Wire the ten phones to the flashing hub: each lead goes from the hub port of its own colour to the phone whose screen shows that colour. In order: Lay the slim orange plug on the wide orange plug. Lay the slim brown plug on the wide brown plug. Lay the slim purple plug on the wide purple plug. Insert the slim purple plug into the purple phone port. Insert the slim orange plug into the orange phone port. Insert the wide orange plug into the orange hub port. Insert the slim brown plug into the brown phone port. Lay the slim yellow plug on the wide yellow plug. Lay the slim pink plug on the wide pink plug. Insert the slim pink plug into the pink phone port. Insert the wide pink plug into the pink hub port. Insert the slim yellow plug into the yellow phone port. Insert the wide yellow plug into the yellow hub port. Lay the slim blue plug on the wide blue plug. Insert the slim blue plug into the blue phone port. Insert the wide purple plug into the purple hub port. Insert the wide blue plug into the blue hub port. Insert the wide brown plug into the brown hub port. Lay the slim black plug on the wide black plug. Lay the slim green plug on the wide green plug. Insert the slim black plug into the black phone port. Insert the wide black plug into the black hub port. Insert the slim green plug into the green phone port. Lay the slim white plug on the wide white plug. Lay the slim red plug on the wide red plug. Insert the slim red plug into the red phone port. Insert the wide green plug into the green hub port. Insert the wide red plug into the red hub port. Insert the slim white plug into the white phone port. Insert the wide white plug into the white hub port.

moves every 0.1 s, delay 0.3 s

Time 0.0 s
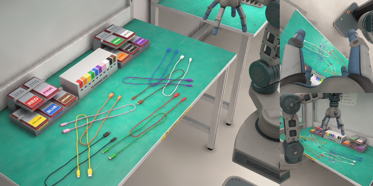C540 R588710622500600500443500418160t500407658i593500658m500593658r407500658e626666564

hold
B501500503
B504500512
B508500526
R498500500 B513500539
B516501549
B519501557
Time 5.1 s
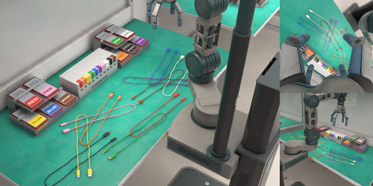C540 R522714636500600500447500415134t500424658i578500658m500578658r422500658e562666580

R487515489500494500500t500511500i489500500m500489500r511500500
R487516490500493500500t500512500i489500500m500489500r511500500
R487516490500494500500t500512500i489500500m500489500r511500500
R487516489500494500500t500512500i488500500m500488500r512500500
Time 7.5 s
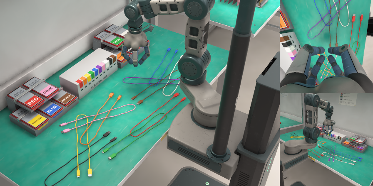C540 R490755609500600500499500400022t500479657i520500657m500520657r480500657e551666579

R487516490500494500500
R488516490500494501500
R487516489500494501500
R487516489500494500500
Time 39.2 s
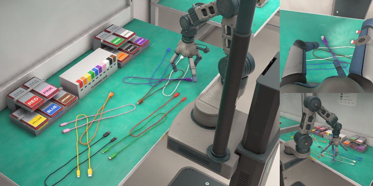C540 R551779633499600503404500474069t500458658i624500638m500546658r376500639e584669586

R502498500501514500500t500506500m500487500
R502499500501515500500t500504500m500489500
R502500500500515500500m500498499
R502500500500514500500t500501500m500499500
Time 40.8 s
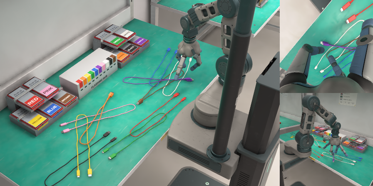C540 R554778633505600507415500553023t500479657i624500638m500521657r376500638e585668584

R502500500500514499500e501502501
R502500500501514499500
R502500500501514499500
R501500501501514500500
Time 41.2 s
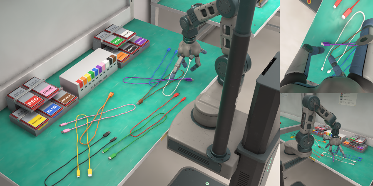C540 R555778633507600507429500570024t500479657i624500638m500521657r376500638e584668584

R502500501500514500500
R503499500500514499500
R501500500500514499500
R501500500500514499500
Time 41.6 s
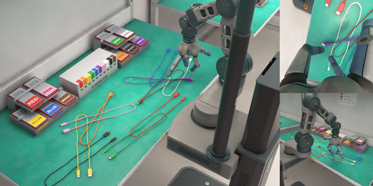C540 R556778634509599506445500584024t500479657i624500638m500522657r376500638e584668584

R502500500501514499500
R503500500501516499500
R503500500500519499500
R502500500500516499500
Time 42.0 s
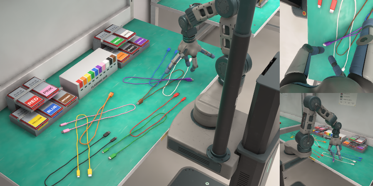C540 R557778634512599504466500594024t500479657i624500638m500522657r376500638e583668585

R501500500500510499500
R500500500500505500500
R500500500500502500500
hold
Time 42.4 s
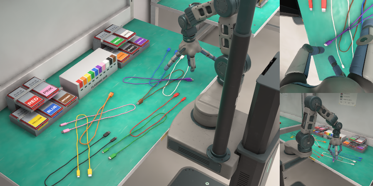C540 R558778634513599502488500599024t500479657i624500638m500522657r376500638e582668586

hold
hold
R492509499500501500500
R484519498500502500500
R482529498499502500500
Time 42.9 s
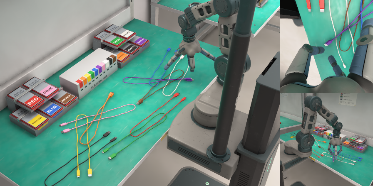C540 R558778634514599501493500600024t500479657i624500638m500522657r376500638e581668587

R486534499
R493529499e485511517
R497520499e493509510
R500511499
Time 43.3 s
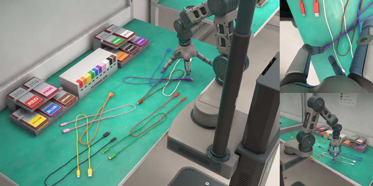C540 R553785633514599500495500600024t500479657i624500638m500522657r376500638e575670592

R500506500
hold
R500501500
hold
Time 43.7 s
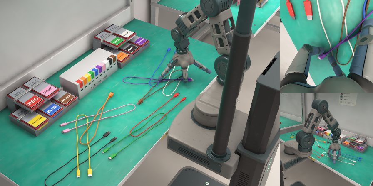C540 R551795632514599500495501600024t500479657i624500638m500522657r376500638e570674598

Rt500504501m500496501
hold
Rt500505500m500496500
Rt500506500
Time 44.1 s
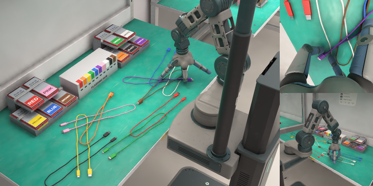C540 R551795633514599500495500600023t500479657i624500638m500521657r376500638e570674598

Rt500506500m500499500
Rt500506500
Rt500506499
Rt500506499
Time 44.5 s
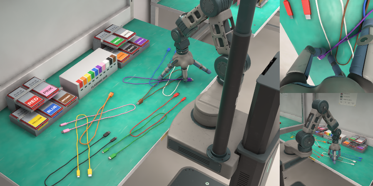C540 R551795633513599501495500600014t500486658i624500638m500519658r376500638e570674598

Rt500506500
Rt500505500
Rt500504497i499500501m500491496
Rt500513491i495500505m500477488r503500503
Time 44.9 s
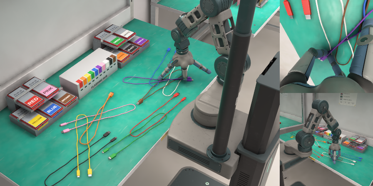C540 R551795633514599501495500600008t500492657i624500638m500519658r376500638e570674598

Rt500520486i493500506m500465479r506500506
Rt500521485m500465476r507500506
Ri493500506m500466477r508500506
Rr507500505
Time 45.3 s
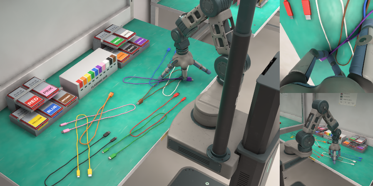C540 R551796633513599501495500600000t500497656i623500639m500516657r377500639e570674598

Ri493500505r507500505
Ri493500505r507500505
Ri493500505r507500505
R501499500r507500504
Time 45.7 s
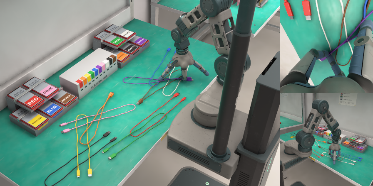C540 R551795633513599500495500600000t500497656i621500641m500515657r386500647e570674598

R501489501500498499500
R499479505500494499500
R493478515501481499500t500516490i493500505m500474484r505500503
R488483525501467499500t500512493i493500505m500479488r506500503
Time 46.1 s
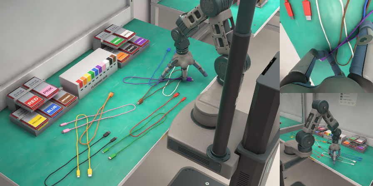C540 R551795633513599500495501600000t500497656i619500642m500515657r395500652e570674598

R485488531500460499500t500514491i493500505m500476485
R485492532500458499500t500517489i493500504m500472482r502500501
R485495533501457499500t500519487i493500504m500469479r502500501
R485497533501456499500t500521485i492500504m500467476r501500500
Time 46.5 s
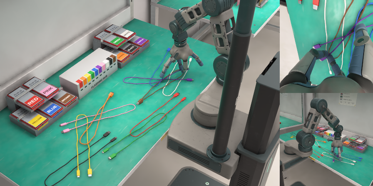C540 R548786640513599505461500592000t500496656i610500648m500516657r400500655e572672595

R486499532501456500500i493500504
R486500532501457500500i494500503m500467477
R486500533502457500500e499511514
R485500533502457500500
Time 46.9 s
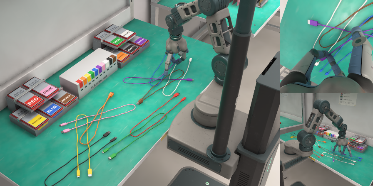C540 R542784653509599512419501558000t500497656i603500653m500515657r403500656e569674600

R486500532501457501500
R486500533501457501500
R486502533502456501500
R485502533502457501500
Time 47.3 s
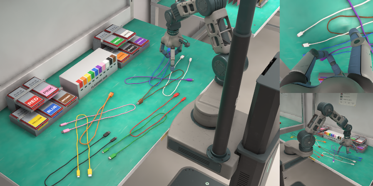C540 R535785668499599516400500490000t500497656i598500655m500515657r403500656e567679607

R482504533501462501500
R479506533501469501500
R477507526501481500500
R479506518501492500500
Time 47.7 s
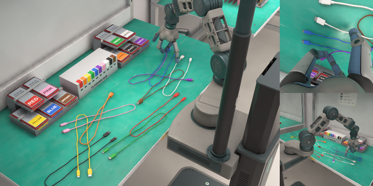C540 R528785682488598513426500433000t500497656i598500656m500515657r403500656e566685617

R484504511
R491503507t500516490i499500501m500474484r501500501
R496502503t500510494i497500502m500482490r503500501
R498500501t500508495i498500501m500484492r502500501
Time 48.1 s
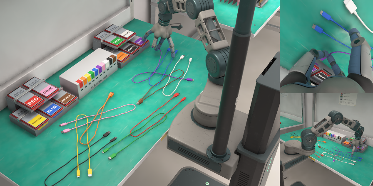C540 R518788692485598510444500417000t500497656i598500656m500515657r403500656e560694627

Rt500509495r501500500
Ri501500499r499500499
hold
hold
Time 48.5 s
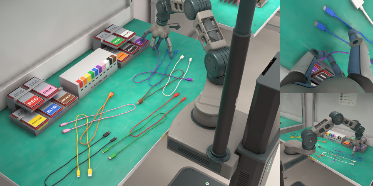C540 R517789693485598510444500417000t500496656i595500657m500515657r405500657e558696628

R492499508500499501500
R485499515499498501500e491516512
R486500514e491516511
R491500509
R494499505
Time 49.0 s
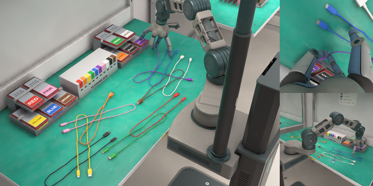C540 R516788695484598510444500417000t500496656i596500656m500516657r404500656e557696629

R494500503
R496500502t500510494i501500500m500482490r499500500
Rt500513492m500478487
Rt500515491m500475485
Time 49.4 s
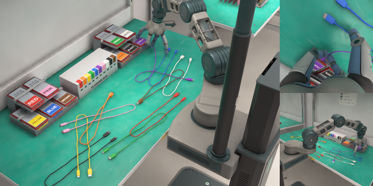C540 R511788699484598509445499416000t500496656i597500656m500516657r404500656e553701633

Rt500517489m500472482
R496500501t500520486m500468478
R495499502t500521485m500467476
R494499503
R494499503
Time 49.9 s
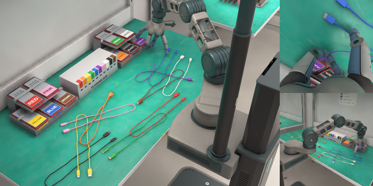C540 R511788699484598509445499417000t500497656i598500656m500515657r403500656e553702633

hold
hold
R492499504
R490499505
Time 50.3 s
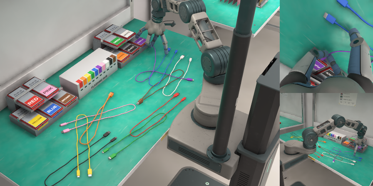C540 R510788699485598509445499417000t500497656i598500656m500515657r403500656e553702633

R490499505
hold
hold
R494499502t500520486m500467477r497500499
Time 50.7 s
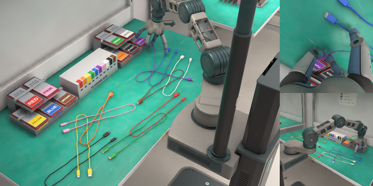C540 R510788700485598508445499417000t500497656i598500656m500515657r405500657e552703634

R495499502t500512491i507500496m500475484r492500496
R496498501t500498498i515500491m500490495r479500488
R498498501t500487501i520500487m500501500r475500484
R499497501t500486502m500503501r479500488
R500496500t500488502i511500492m500504501r479500487
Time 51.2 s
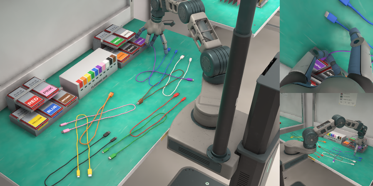C540 R510788700485598508445498417000t500497656i599500655m500515657r405500657e552703634

R504497495t500496501i507500494r486500490
R511497491t500495500i506500495m500507500r487500488
R517490486m500505500r489500490
R521484483r490500489
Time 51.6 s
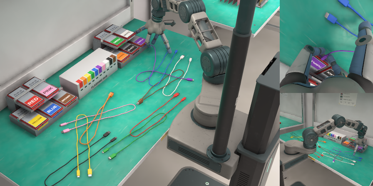C540 R510788700484598509444499417017t500481657i619500642m500518658r384500645e553702633

R518483486r495500494
R513486491r502500502
R506492496r505500505
Rr504500504
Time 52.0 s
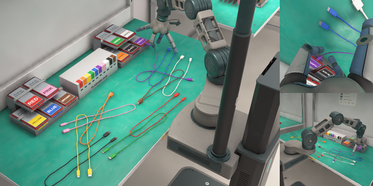C540 R516784695484598510445499417026t500478657i624500638m500523658r372500634e558696629

hold
hold
R492499489500505500500t500501500m500498500r501500501
R483498476500510500500t500504498i498500502m500493497r503500503
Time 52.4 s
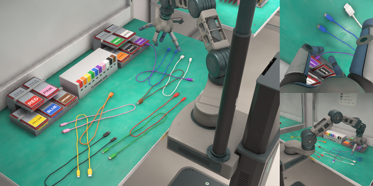C540 R520780693484598509445499416026t500477657i624500638m500523658r375500637e562692626

R474497463500515499500t500501500i500500501m500498500r500500501
R469496456499519499500m500501500e486484473
R465496451499521499500e484485471
R465497449499521499500e482486472
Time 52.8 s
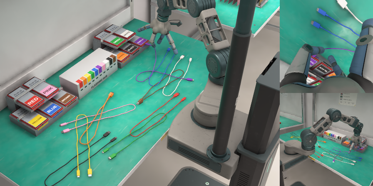C540 R516780686485598511437499422021t500480656i624500639m500519656r377500639e560689623

R464498448499521499500e480487473
R464499449499522499500e479493476
R464500449499522499500
R464500449499521500500
